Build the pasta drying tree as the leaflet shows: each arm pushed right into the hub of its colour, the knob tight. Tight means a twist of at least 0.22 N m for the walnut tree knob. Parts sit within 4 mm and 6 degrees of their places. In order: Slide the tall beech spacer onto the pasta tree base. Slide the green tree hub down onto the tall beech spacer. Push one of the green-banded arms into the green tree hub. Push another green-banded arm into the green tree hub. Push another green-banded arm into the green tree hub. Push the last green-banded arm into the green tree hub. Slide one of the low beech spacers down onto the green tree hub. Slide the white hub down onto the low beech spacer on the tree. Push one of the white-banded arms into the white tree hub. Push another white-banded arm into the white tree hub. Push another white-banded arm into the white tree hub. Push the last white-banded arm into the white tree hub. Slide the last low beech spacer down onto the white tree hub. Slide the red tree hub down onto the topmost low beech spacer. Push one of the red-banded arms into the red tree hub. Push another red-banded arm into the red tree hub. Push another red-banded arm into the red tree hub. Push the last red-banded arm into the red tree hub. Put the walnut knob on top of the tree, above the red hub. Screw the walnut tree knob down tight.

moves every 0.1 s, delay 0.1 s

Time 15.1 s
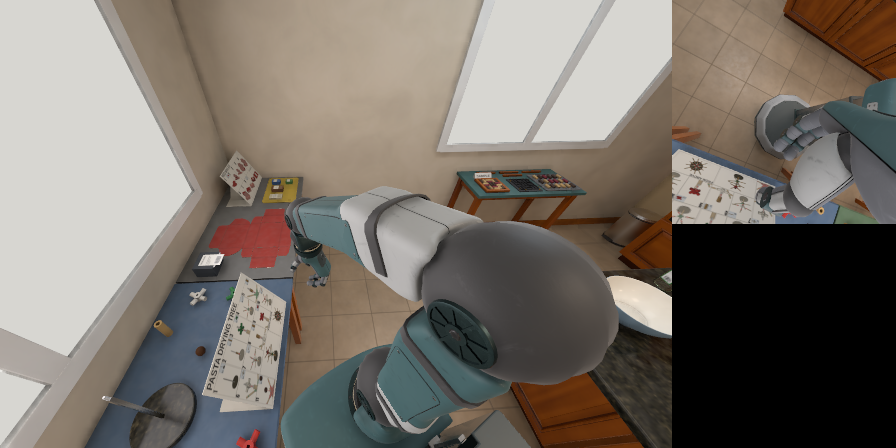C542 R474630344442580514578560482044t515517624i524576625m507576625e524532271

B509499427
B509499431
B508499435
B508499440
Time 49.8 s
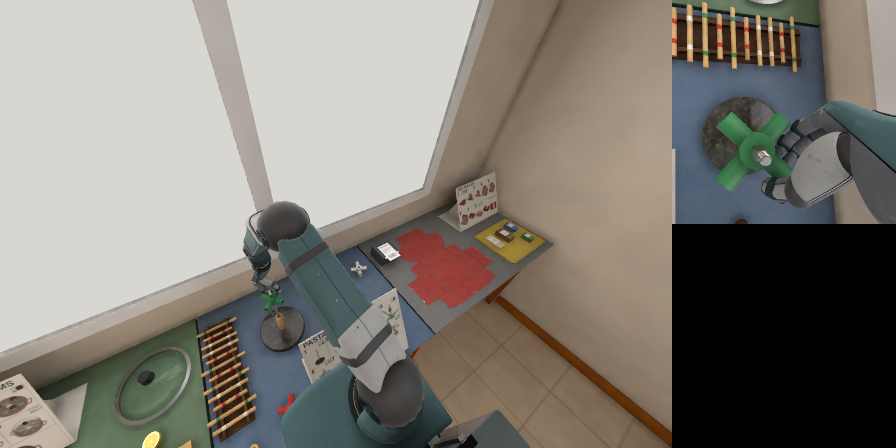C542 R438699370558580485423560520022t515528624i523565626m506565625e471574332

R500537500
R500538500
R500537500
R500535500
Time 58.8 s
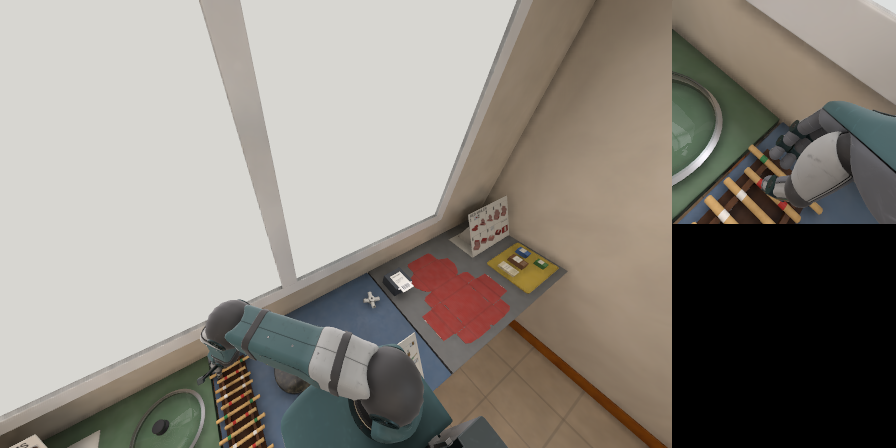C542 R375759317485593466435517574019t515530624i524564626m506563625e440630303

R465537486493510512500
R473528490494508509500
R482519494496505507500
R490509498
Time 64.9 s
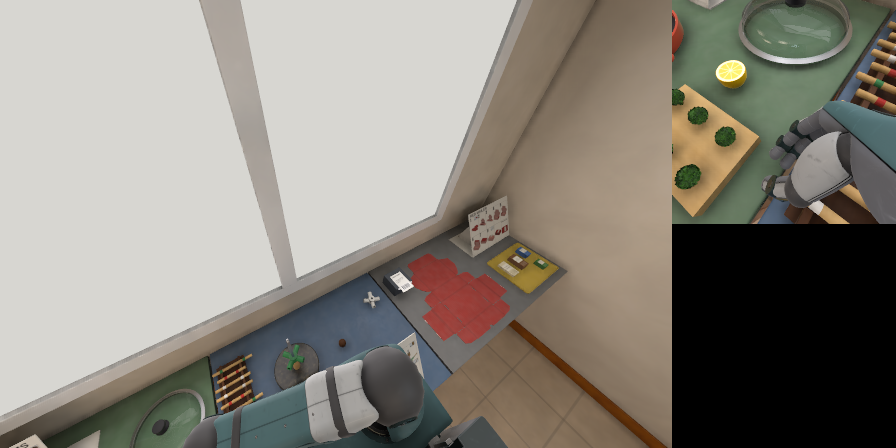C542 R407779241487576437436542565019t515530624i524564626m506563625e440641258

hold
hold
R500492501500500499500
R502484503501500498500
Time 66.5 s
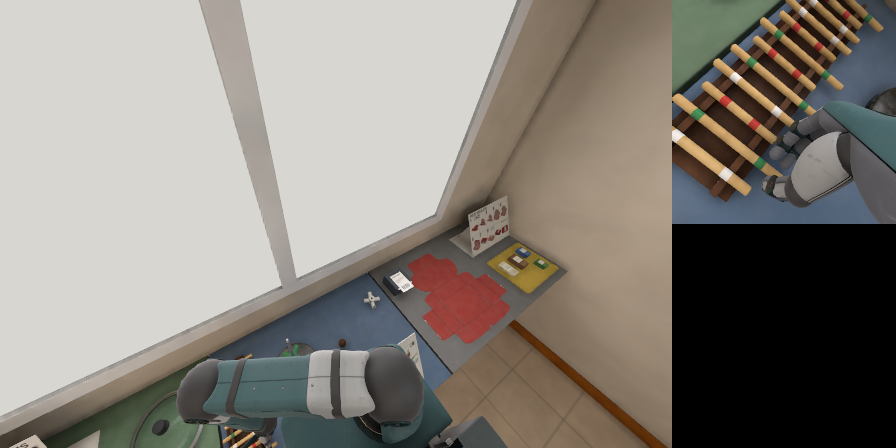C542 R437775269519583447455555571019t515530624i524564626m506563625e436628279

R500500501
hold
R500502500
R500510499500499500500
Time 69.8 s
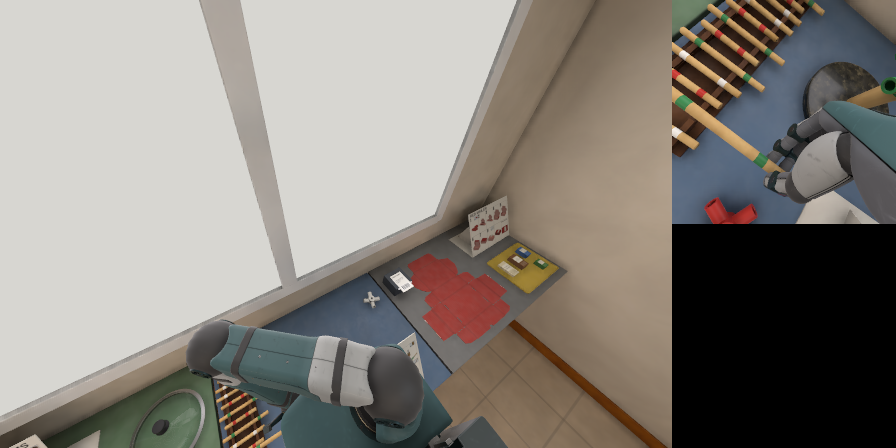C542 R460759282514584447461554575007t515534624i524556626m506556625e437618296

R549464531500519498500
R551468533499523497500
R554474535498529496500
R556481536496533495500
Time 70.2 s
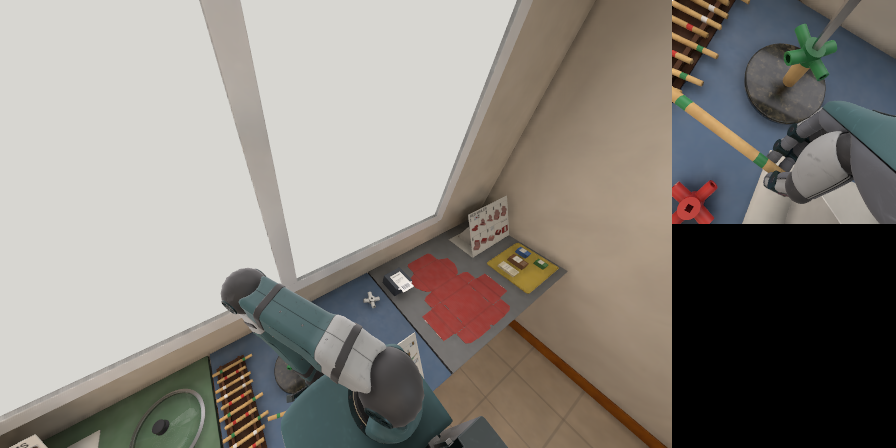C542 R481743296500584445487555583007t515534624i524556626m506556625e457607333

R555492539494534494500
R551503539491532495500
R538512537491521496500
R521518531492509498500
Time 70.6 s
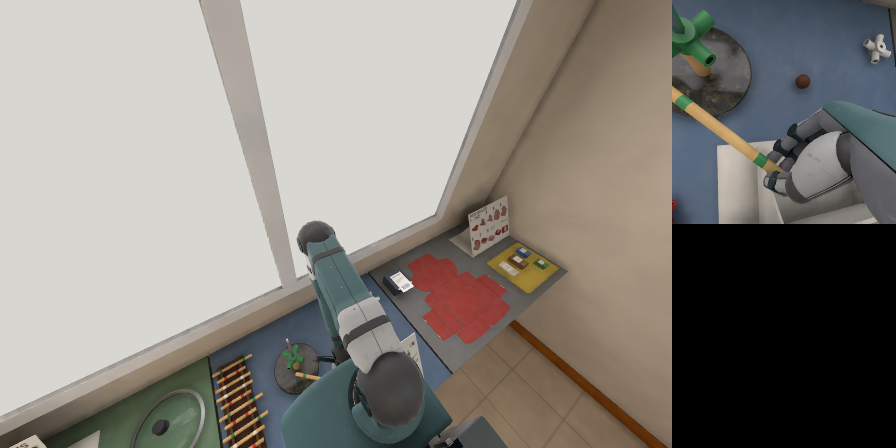C542 R502741310479579442528562573007t515534624i524556626m506556625e499603358

R501518521494499499500
R489515512497494499500
R488508505
R495503502
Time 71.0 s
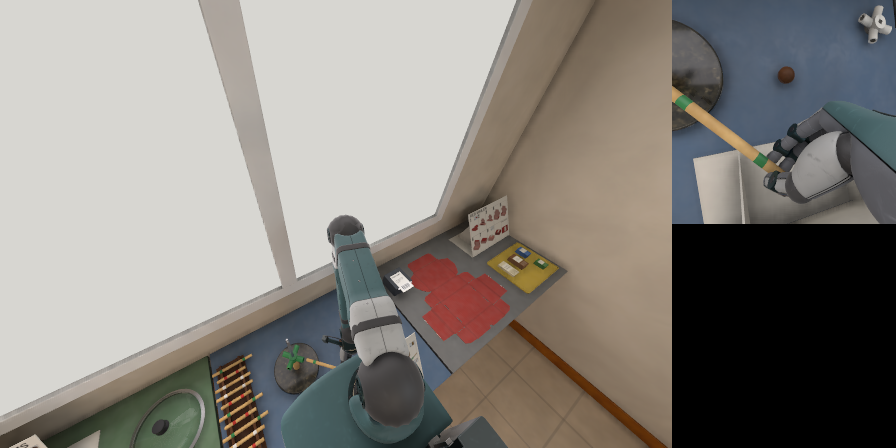C542 R503747318482575436528566569007t515534624i524556626m506556625e501606359

R500500500500499500500
hold
hold
R499499502501500500500
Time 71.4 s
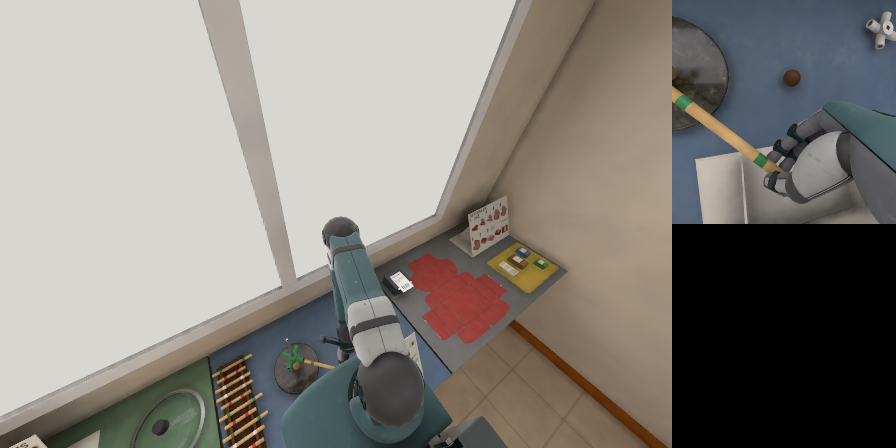C542 R502747318482575436527566570007t515534624i524556626m506556625e500606359

R498499503501499500500
hold
R498500501500498500500
R496500501500498500500
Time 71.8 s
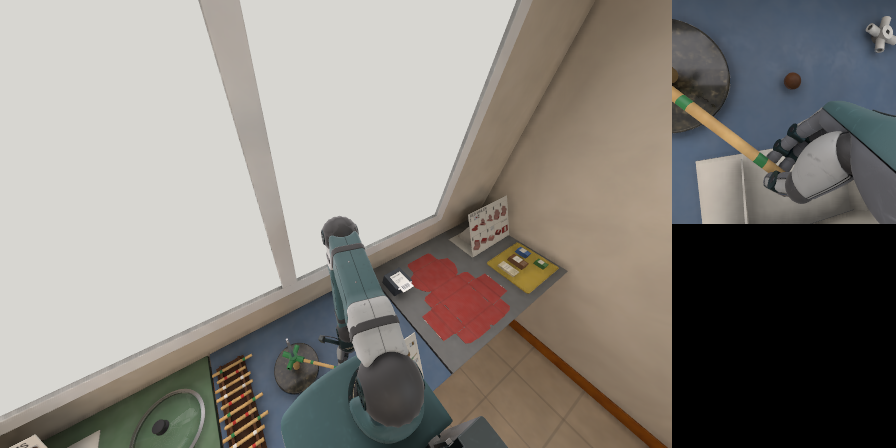C542 R502747319483575436526566570007t515534624i524556626m506556625e499605359

R495500501500498500500
R497501501500498500500
R498501502
Rt503511497m500496499
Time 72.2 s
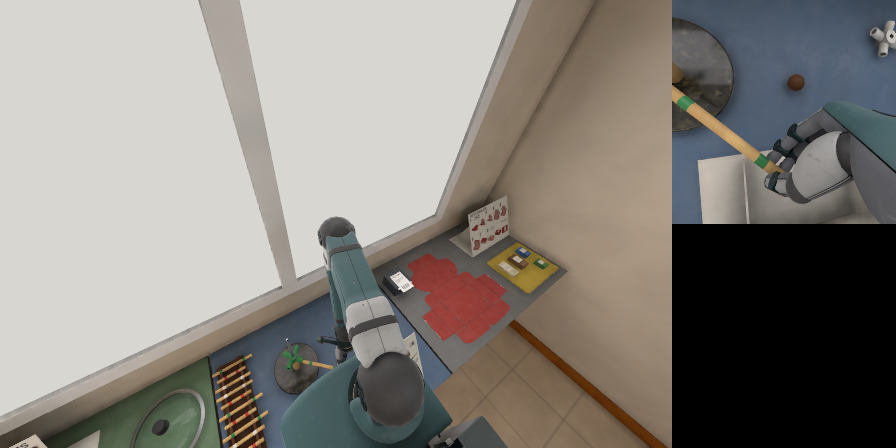C542 R500747319485575435524566571007t514534624i524556626m506556625e497605359

hold
R499500501
R501500501500501500500
R502500501500502500500
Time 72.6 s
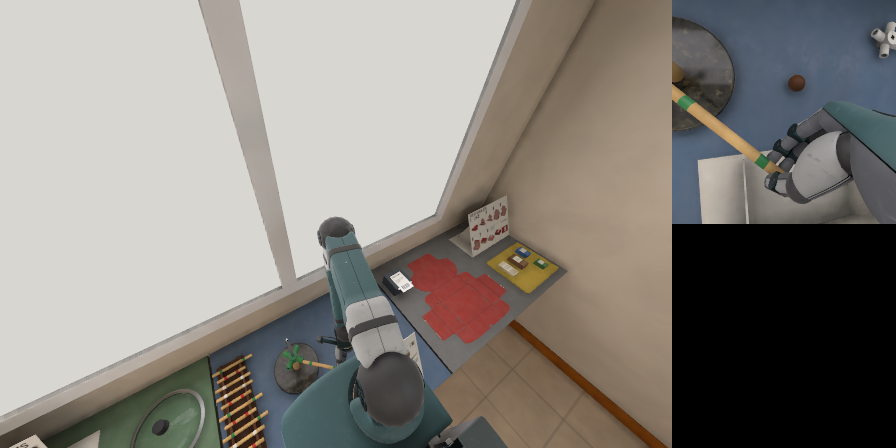C542 R500747319485575435524566571007t514534624i524556626m506556626e497605359

R503500502500502500500
R502500502500502500500
R501500502
Rt503511497
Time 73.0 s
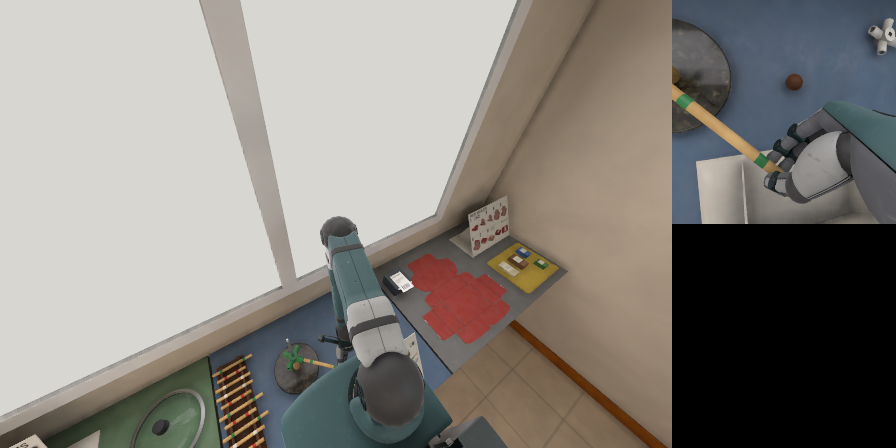C542 R501747320483575436526566570007t515534624i524556626m507556626e499605359

hold
hold
R502500500500501500500
R503500499
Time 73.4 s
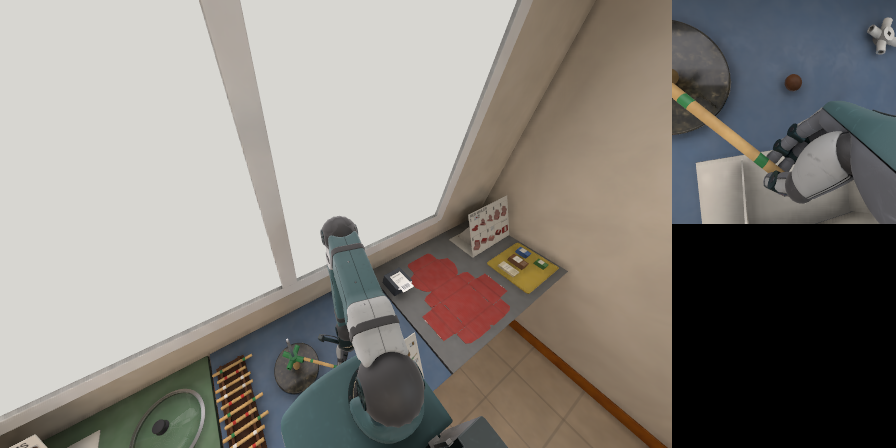C542 R501747320483575436526566570007t515534624i525556626m507556626e500605359

R502500497
R499500496500499500500
R498500497
hold
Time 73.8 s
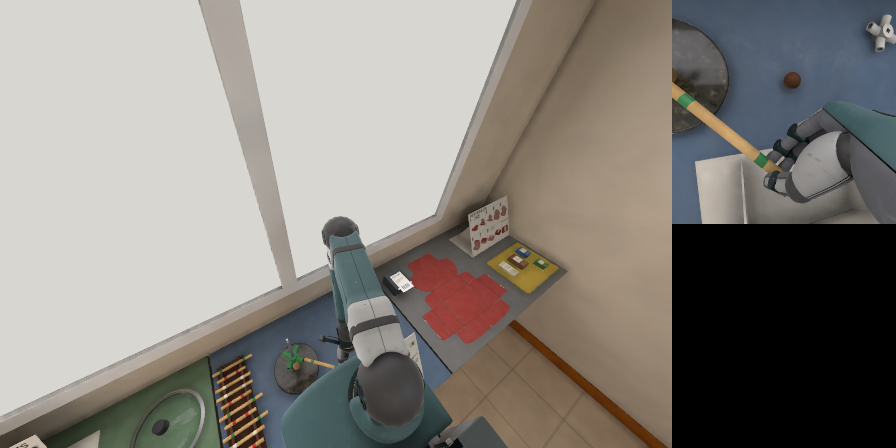C542 R502747319483575436526566570007t515534624i525557626m507556626e499605359

hold
R501500500
hold
hold
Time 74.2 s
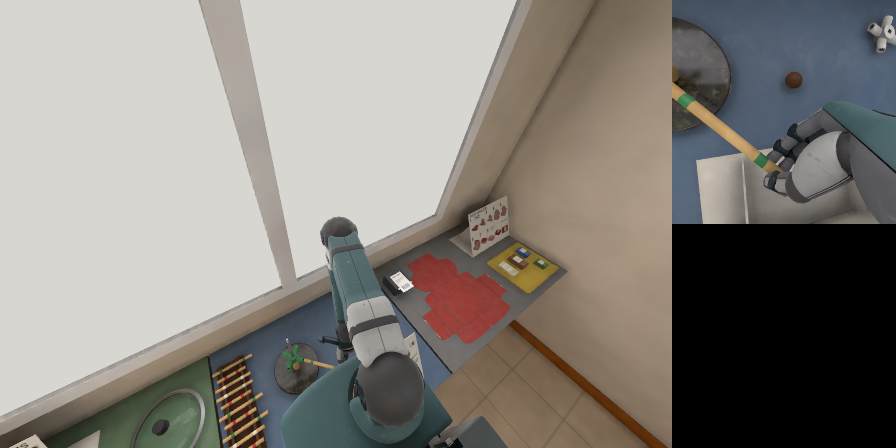C542 R502747319483575436526566570007t515534624i525557626m507556626e499605359

hold
R499499499500499500500
hold
R498500500500499500500t504512496m499496497
R497501501500498500500
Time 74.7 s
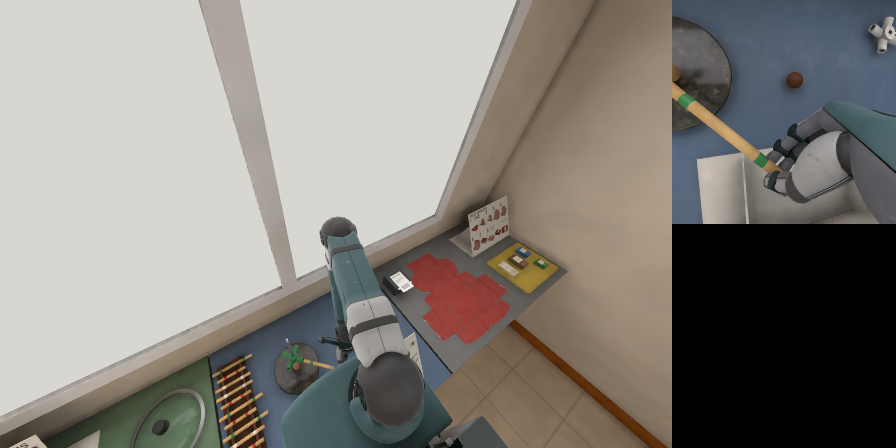C542 R501747318484575436526566570007t515534624i525557626m507556626e499605359

R496501502500497500500
R497500501
hold
Rt501511497i498493498m500497499
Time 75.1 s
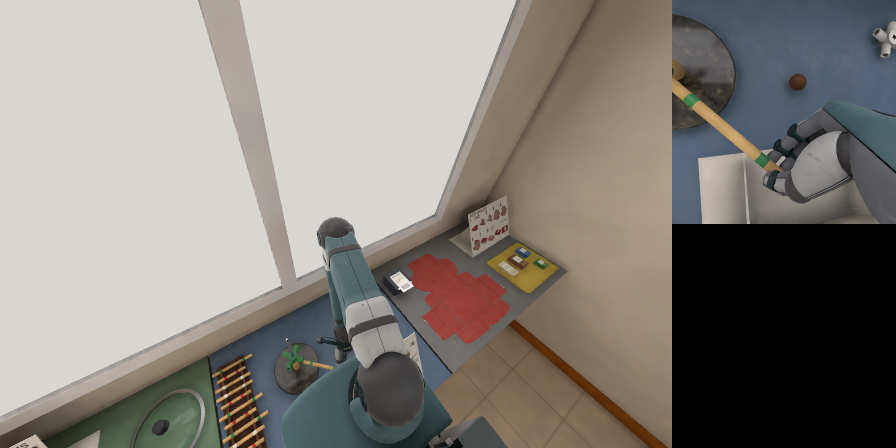C542 R500747318486575435524566571007t517535624i525557626m506556624e496605358

hold
hold
R500500501501501500500
R502499501501502500500
R502496502
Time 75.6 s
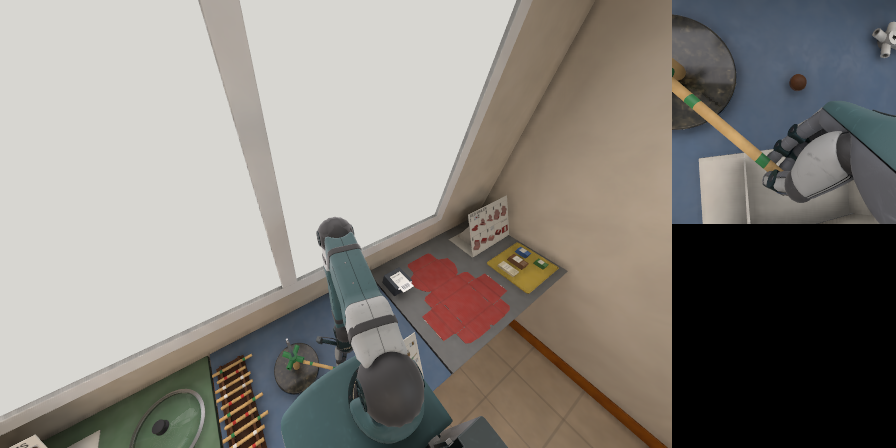C542 R500747319485575436524566571007t517534624i524557626m506556625e497605359

R501493502
R500494501
Rt500511496
hold
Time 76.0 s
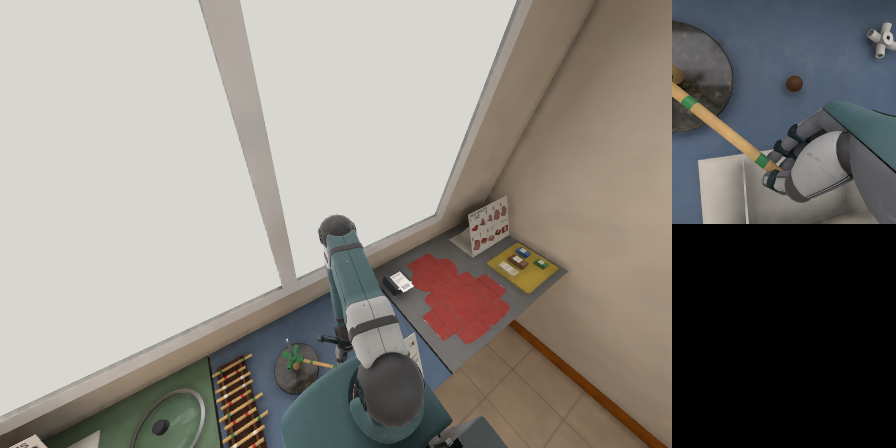C542 R501745319484575436525566571007t517535624i524557626m506556625e498603358

hold
R501500500500501500500
R502500500
R502500501500501500500
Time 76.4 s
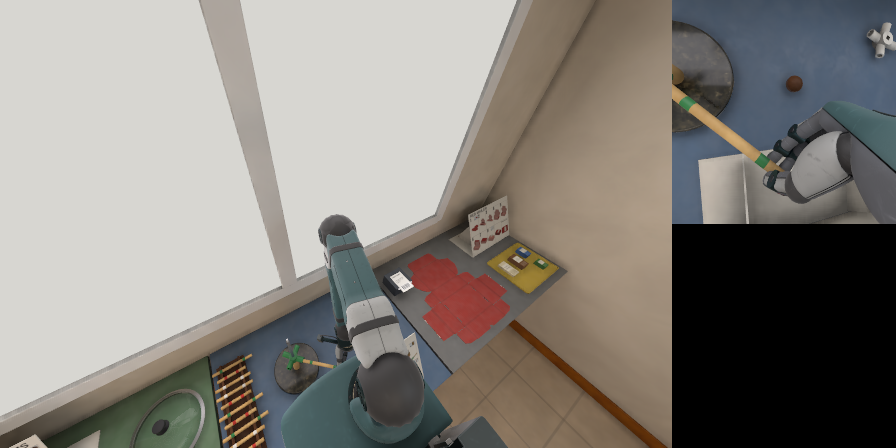C542 R501745319484575436525566571007t516535624i524557626m506556625e499603358

R501500502
Rt499511497
hold
hold
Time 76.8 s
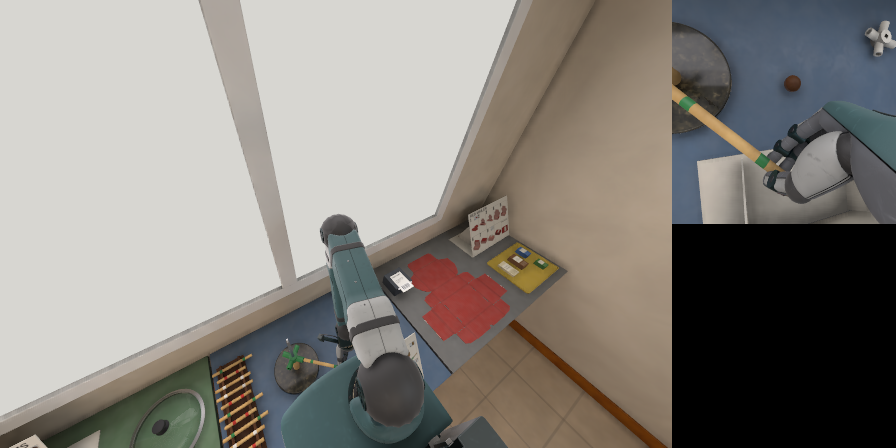C542 R501745320483575436526566571007t516535624i524557626m506557625e499603359

R500502500
R500504500
hold
R499501500
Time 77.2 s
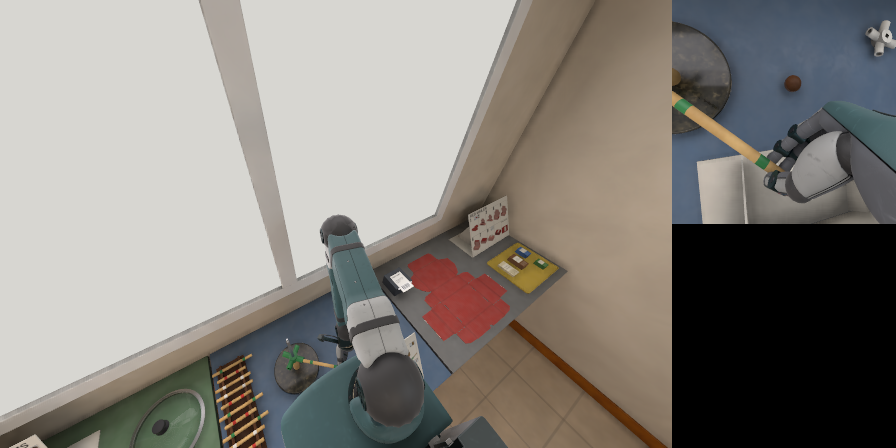C542 R501746320483575436526566571007t515535624i524556626m506557625e499604359

R497501501500498500500
R495501501500497500500
R496501501
R498500501
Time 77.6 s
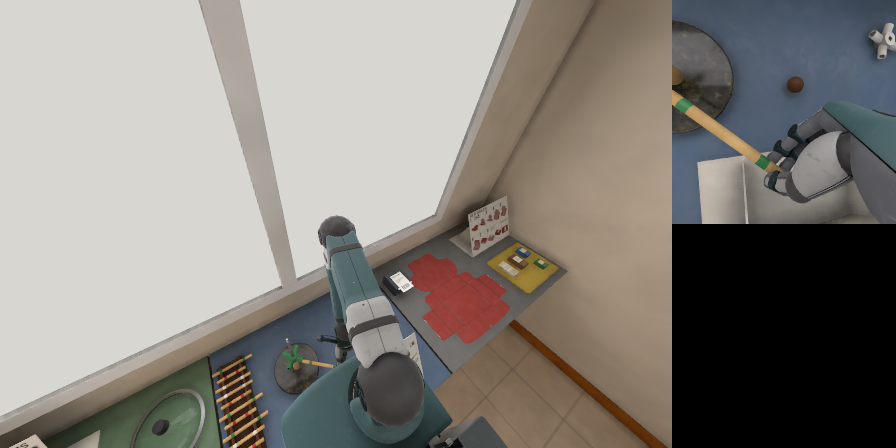C542 R500747320485575436524566571007t514535624i524556626m506557625e497604358

hold
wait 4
Rt504511497m500496499
hold
hold
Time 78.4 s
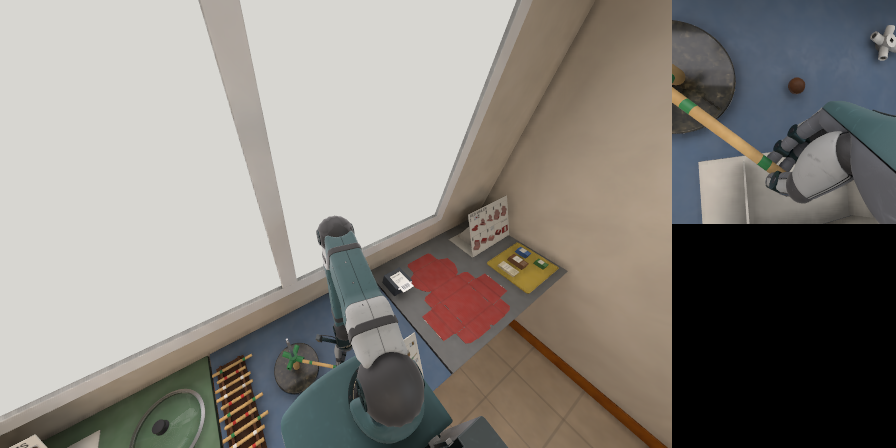C542 R500747320485575436524566571007t513535624i524556626m506557626e497604358

R501500500500501500500
R502500500500502500500
R503502503500502500500
R503504505500502500500
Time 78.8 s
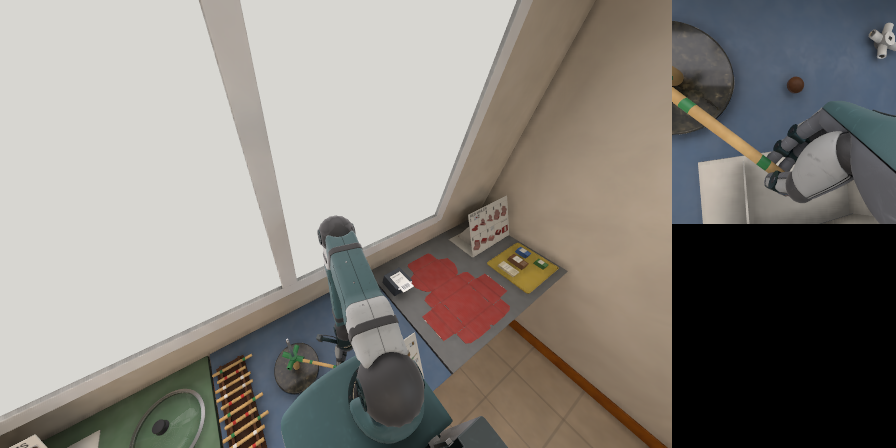C542 R501747320484575436525566571007t514535624i524557626m506557626e498604359

hold
R501501501
hold
hold
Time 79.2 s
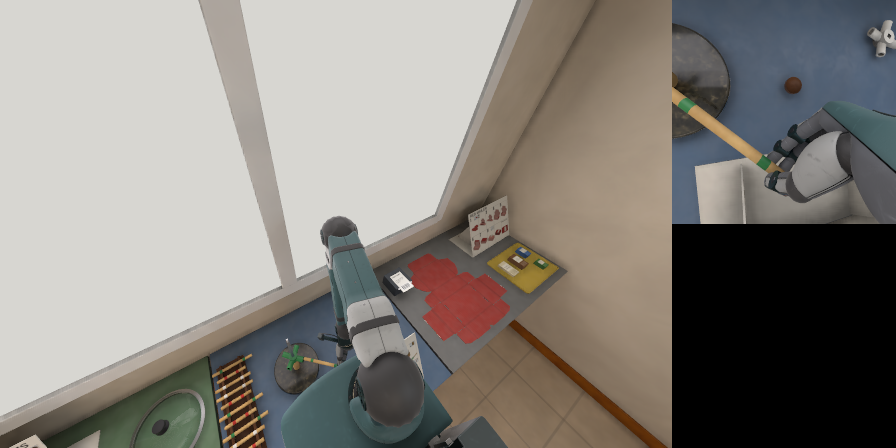C542 R501748321483575436526566570007t514535624i524557626m506557626e499605359

R501500500500501500500
R502500499
R501500497500500500500
R499500496500499500500
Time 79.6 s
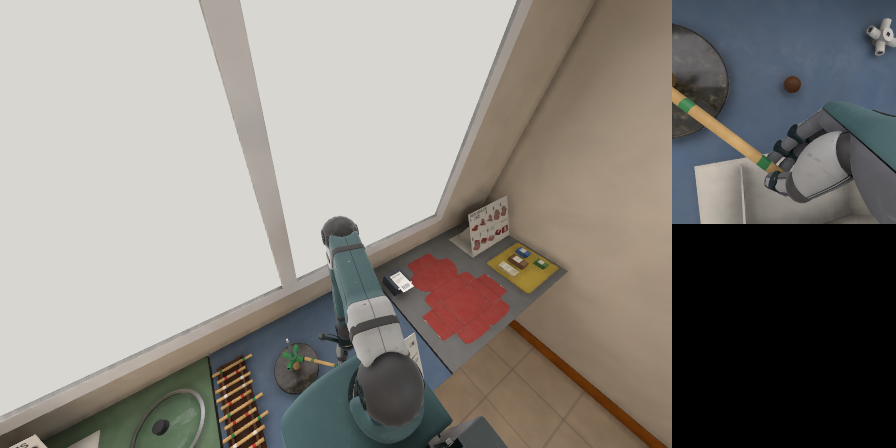C542 R501748321483575436527566570007t514535624i524557626m506557626e500605359

hold
hold
hold
R499499501500499500500
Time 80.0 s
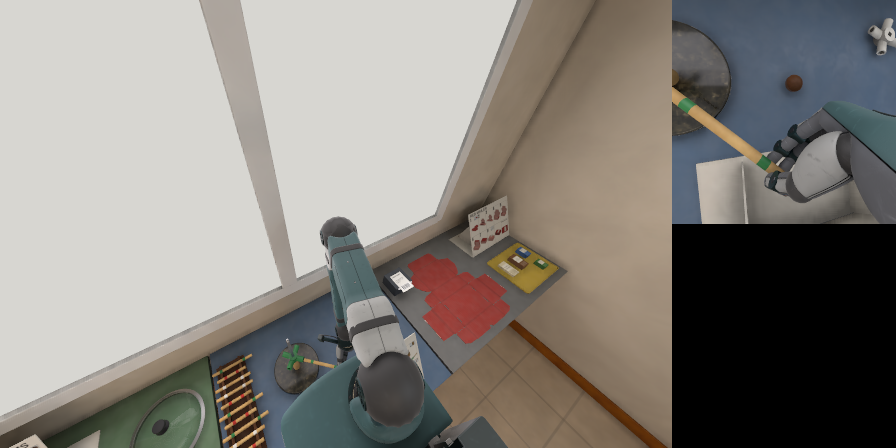C542 R501748320483575436526566570007t514535624i524557626m506557626e499605359

R498500501
R496500501500498500500
R495500501500498500500t504511496
R497500501500498500500
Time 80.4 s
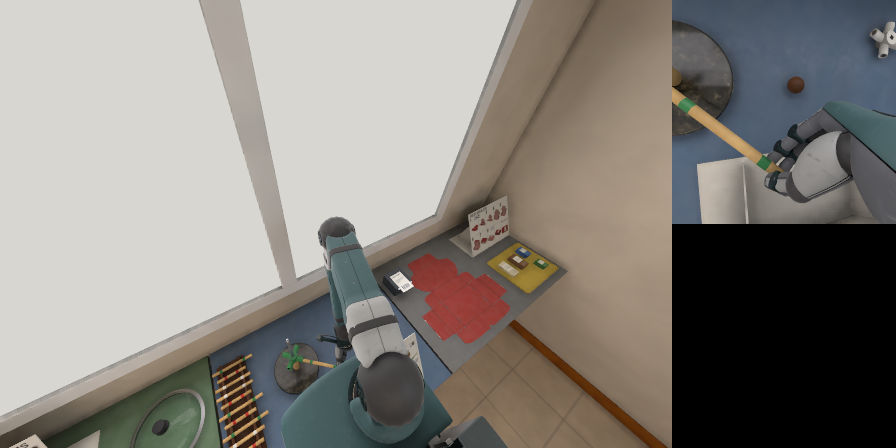C542 R500748320485575436524566571007t514535624i524557626m506557626e497605358

hold
hold
hold
R498500497500502500500
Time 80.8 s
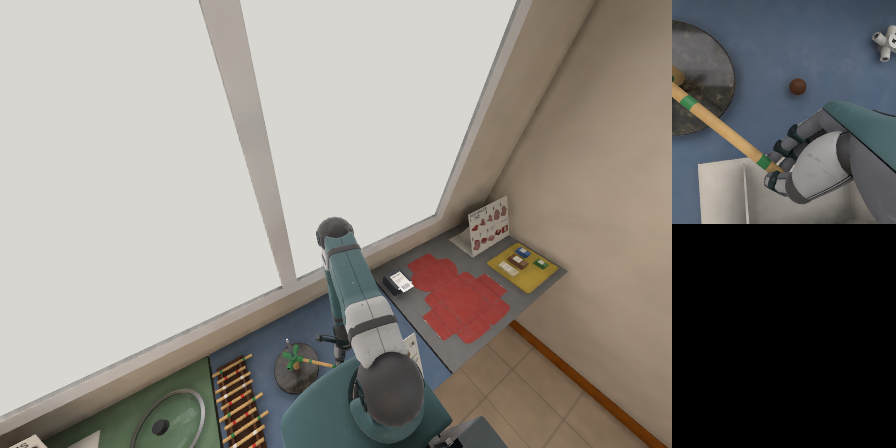C542 R499748321485575435524566571007t515535624i524557626m506557626e496605358

R495499495500504499500
R492500497
R489501502500500500500
R489501504500498500500
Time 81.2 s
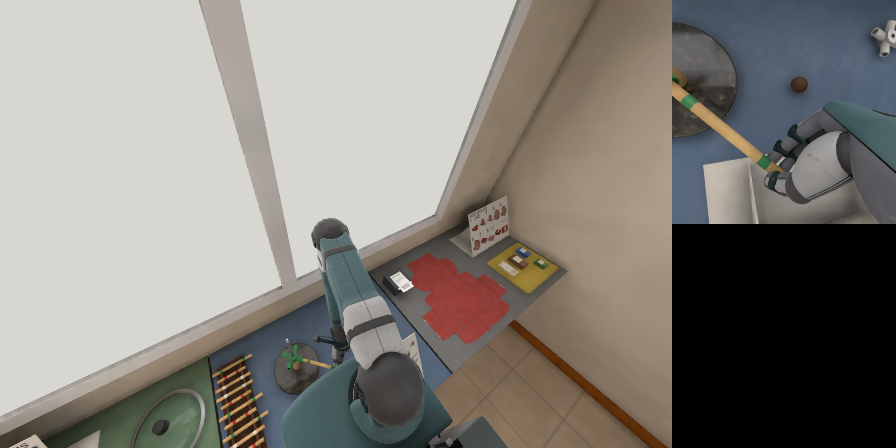C542 R497748320484575436527566570007t515535624i524557626m506557626e494605357

R490501505t502508498i499495498m500497499
R494501504t501503499i500498499m500499499
R498500502500500500500t500499500i500501500m500501500
Rt500497500i500503500m500503500
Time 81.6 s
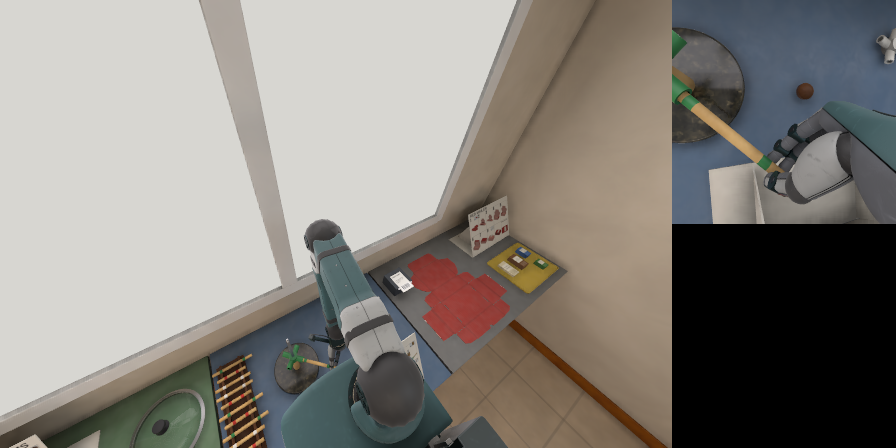C542 R494748321485575436526566571009t515533624i524558626m506557626e489605356

Rt500495500i500505500m500505500
hold
Rt500499500i500505500m500504500
hold
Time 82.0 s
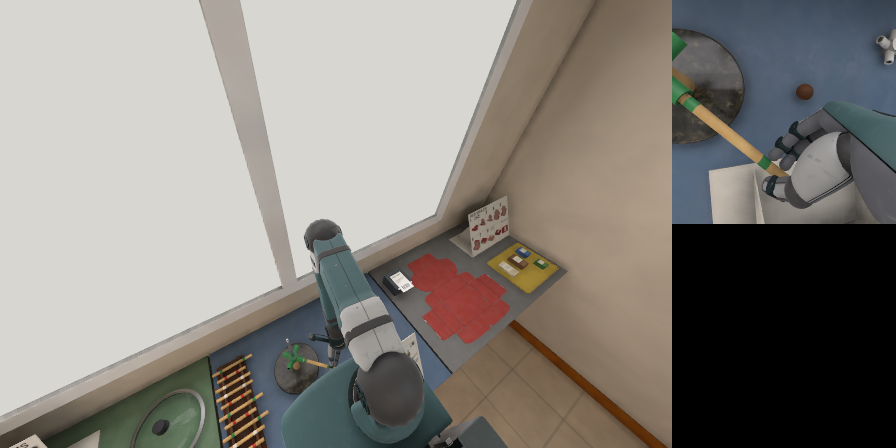C542 R494748321485575436526566571018t515529624i524563626m506562626e489604355

Ri500501500
hold
hold
R513499496500506500500
R525497492500512500500
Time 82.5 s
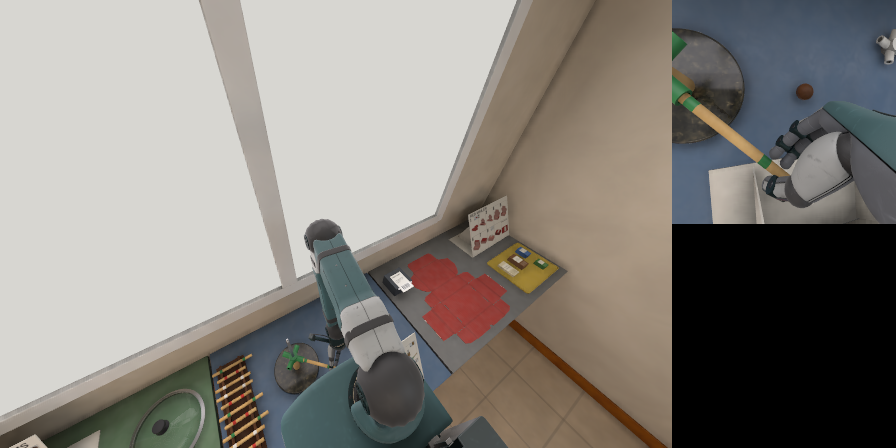C542 R496748321483575436528566570019t515530624i524564626m506564626e491605356

R526492488501513500500
R516488482502508501500i500500499
R497483472504497501500
R479482464506485502500
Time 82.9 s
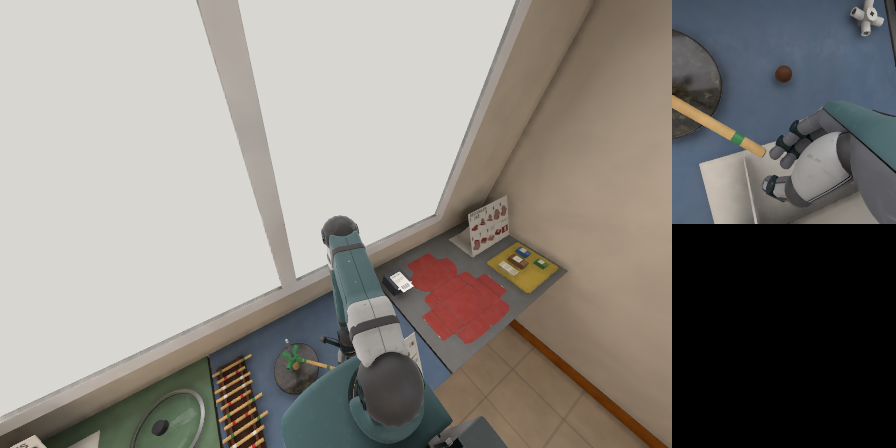C542 R501743313476577440534564569018t515530624i524564625m506564626e496604358

R463489465506473502500
R452500470505465503500
R444511476504464503500
R439518480503466503500
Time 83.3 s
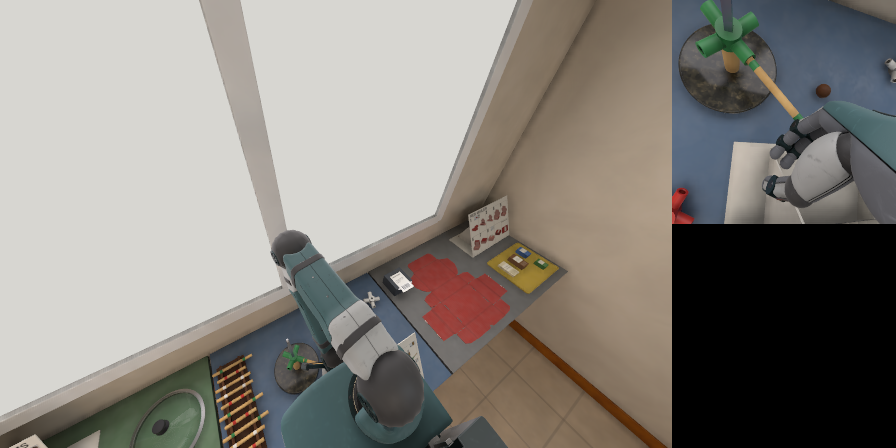C542 R484742301500581441498559581019t515530624i524564625m506564626e461604337

R438524484502473503500
R438528487501479503500
R440532490501484502500
R442535492501487502500
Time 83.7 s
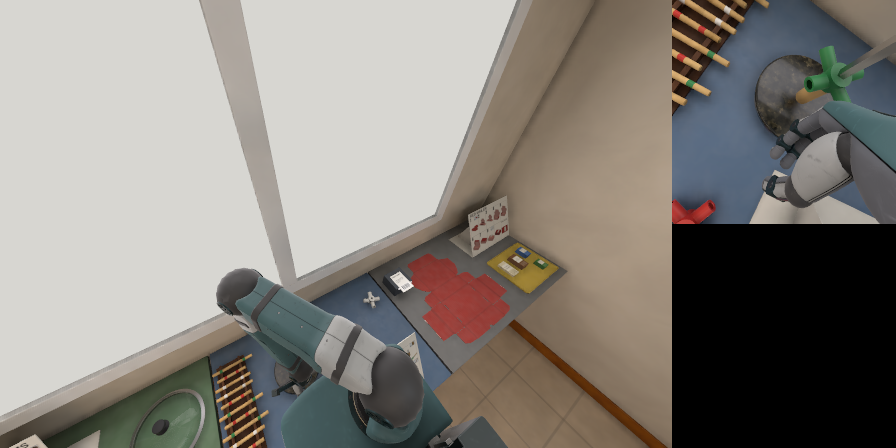C542 R463752296515582445472557577019t515530624i524564625m506564626e446607318

R443536494501490503500
R445536495501492503500
R447534495501494502500
R451531495500496502500
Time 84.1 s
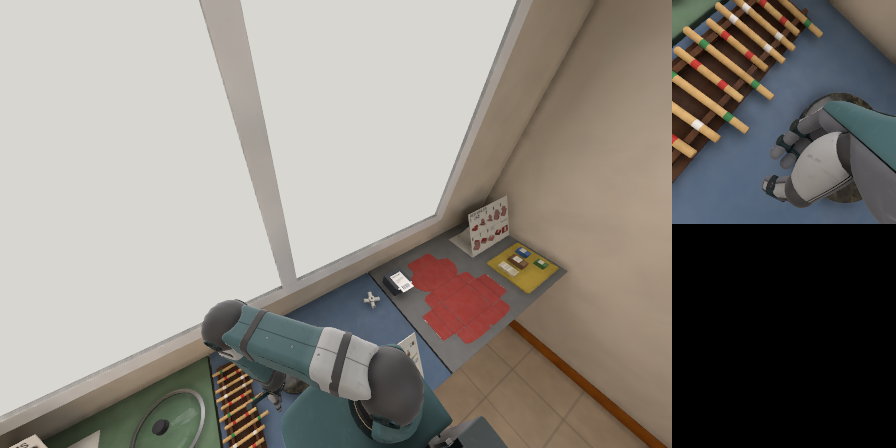C542 R440767294521583448460555573019t515530624i524564625m506564626e439618304

R462523496500497502500
R474515498500498502500
R487506500
R496502500
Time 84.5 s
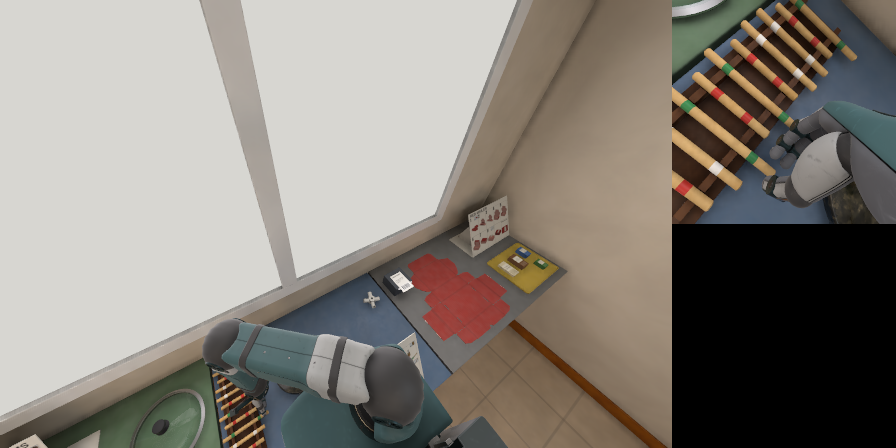C542 R425776293522584449456555571019t515530624i524564625m506564626e438629298

R499500500500500501500
R500500500
R500501500
R501509499
R502518498
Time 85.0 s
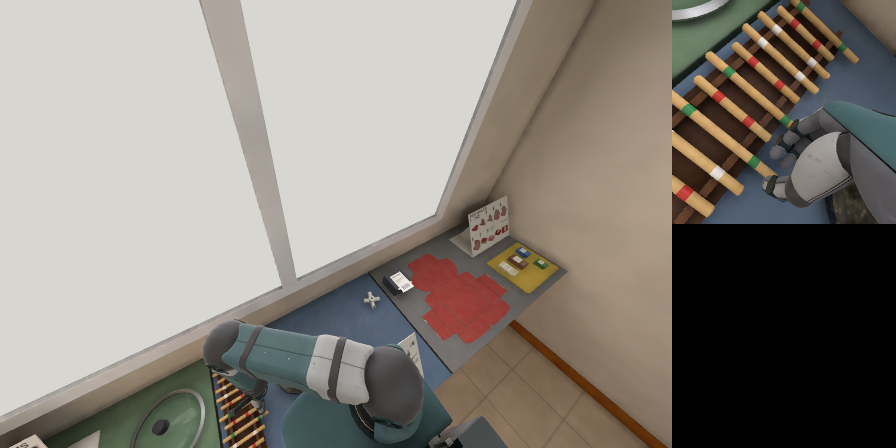C542 R425776292521584450455554571019t515530624i524564625m506564626e438629298

R503519496500499501500
R503515495500498501500
R502508497
R501503499
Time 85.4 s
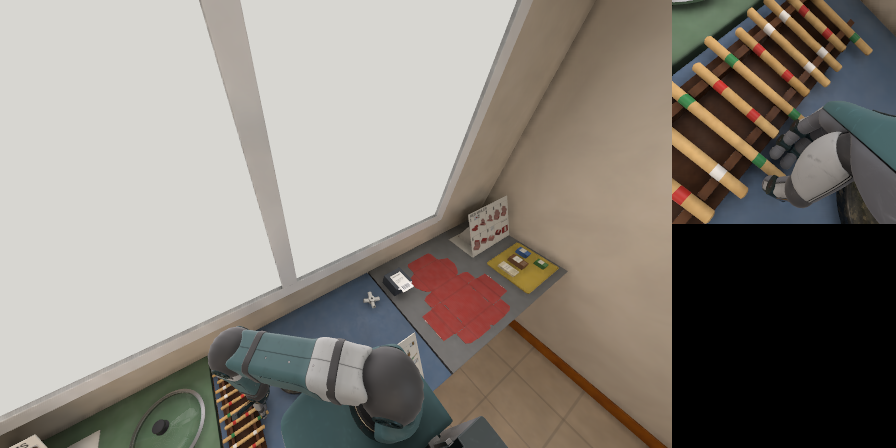C542 R426783291521584450454554571019t515530624i524564625m506564626e439636297

hold
Rt500504500i500496500m500494499
hold
Rt500504500i500496500m500495500
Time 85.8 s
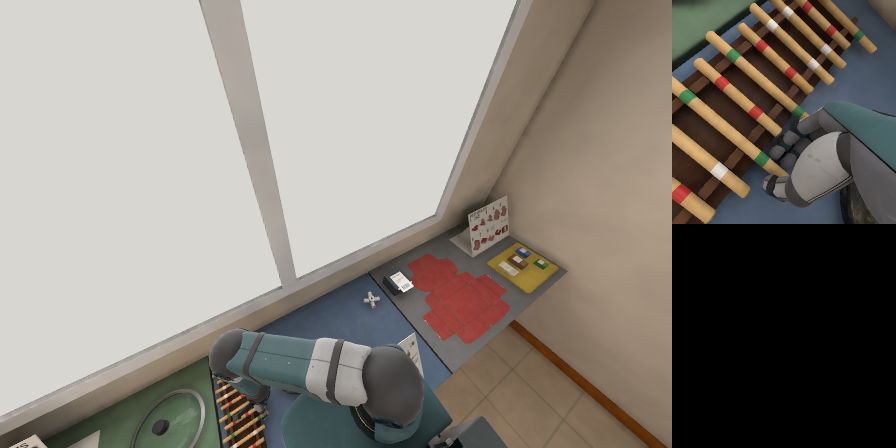C542 R426784291521584450454554571014t515532624i524562625m506561625e439637297

Rt500504500i500496500m500496500
Rt500499500i500496500m500501500
Ri500496500m500501500
R500499500t500504499i499500500m500498499
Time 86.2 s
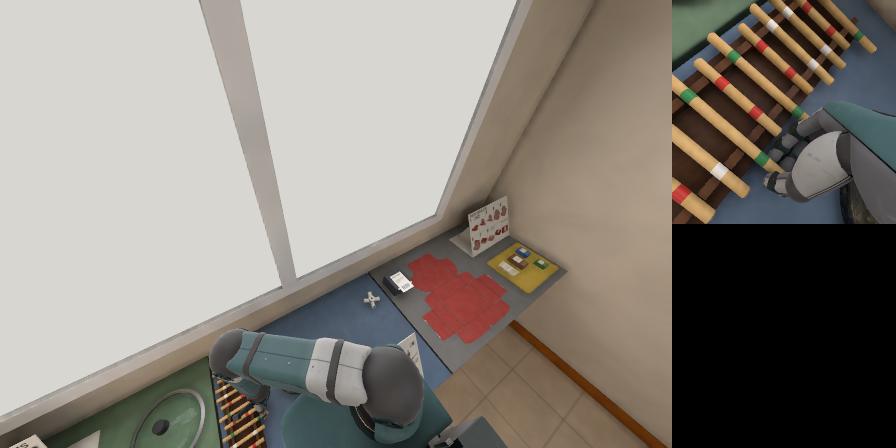C542 R426784291521584450454554571010t515533624i524558625m506558625e439637297

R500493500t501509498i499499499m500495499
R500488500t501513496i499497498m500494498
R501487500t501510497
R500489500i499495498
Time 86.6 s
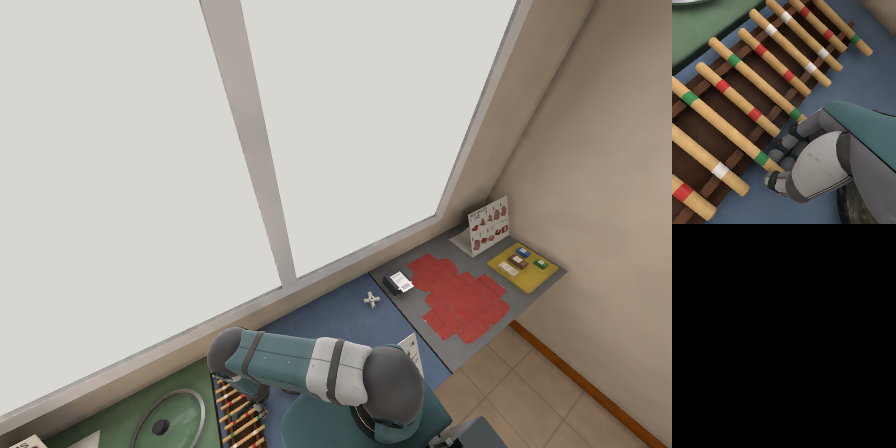C542 R426781291521584450454554571007t515535624i524558625m507557625e439633297

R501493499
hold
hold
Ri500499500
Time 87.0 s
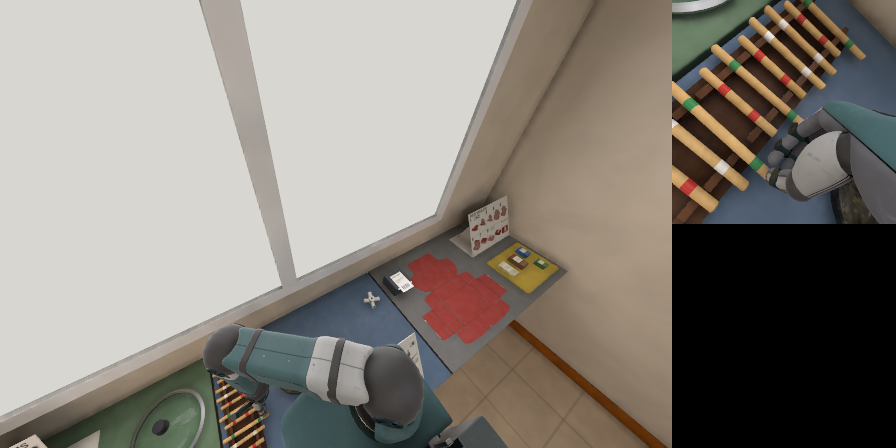C542 R426778291521584450454554571000t516541622i523555624m506554624e438631297

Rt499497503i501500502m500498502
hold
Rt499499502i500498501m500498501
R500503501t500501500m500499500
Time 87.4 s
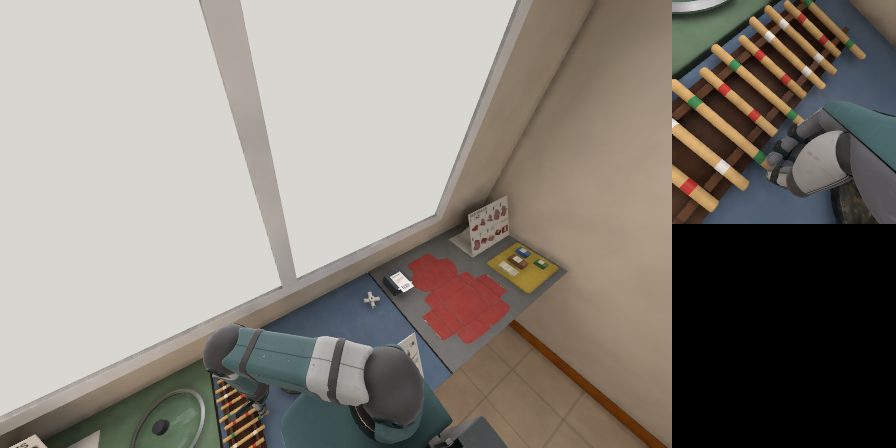C542 R426778291521584450454554571000t515540624i524555625m506551625e438631297

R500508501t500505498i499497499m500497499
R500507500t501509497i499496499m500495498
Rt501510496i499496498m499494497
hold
